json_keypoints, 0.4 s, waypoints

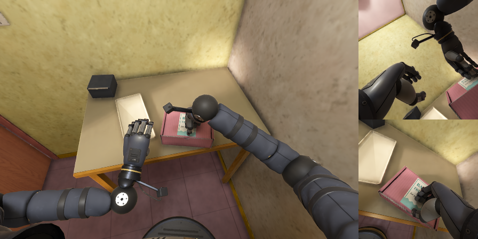R 496 -11 898, -18 9 -98, 98 6 -17, 24, tips 15 29 124, 21 66 126, 4 69 127, -12 66 122, -28 68 109. L 433 129 968, 91 -2 -42, -41 14 -90, 35, tips 15 -22 124, 21 -72 125, 4 -72 125, -13 -73 121, -27 -75 109. Base. Head 3 52. Camera 125 4 1442, 61 4 -79, 6 -100 0
{"right": {"points": [516.7, -21.1, 1015.3, 474.0, -12.0, 901.4, 517.3, -9.4, 893.9], "thumb": [14.9, 28.7, 124.2], "index": [20.9, 66.1, 125.7], "middle": [3.9, 69.3, 127.3], "ring": [-12.5, 65.8, 121.5], "little": [-27.7, 67.6, 109.0]}, "left": {"points": [324.4, 131.2, 1018.5, 421.8, 133.2, 943.2, 444.8, 125.5, 993.1], "thumb": [14.8, -21.5, 124.1], "index": [20.9, -72.0, 125.4], "middle": [4.2, -71.9, 125.4], "ring": [-12.8, -72.7, 121.1], "little": [-27.2, -74.7, 108.9]}, "base": [0.0, 0.0, 0.000], "head": [0.061, 0.916]}

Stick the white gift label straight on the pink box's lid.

{"right": {"points": [495.4, -20.0, 1005.6, 453.6, -10.8, 891.5, 494.7, -8.4, 884.3], "thumb": [15.0, 28.6, 124.2], "index": [20.9, 64.9, 125.1], "middle": [3.9, 65.3, 125.3], "ring": [-13.2, 65.4, 120.8], "little": [-27.7, 68.3, 109.4]}, "left": {"points": [323.9, 131.4, 1018.6, 421.4, 133.4, 943.3, 444.4, 125.7, 993.4], "thumb": [15.0, -21.8, 124.1], "middle": [4.3, -71.3, 125.1], "ring": [-12.8, -72.8, 121.1], "little": [-27.4, -74.3, 108.7]}}
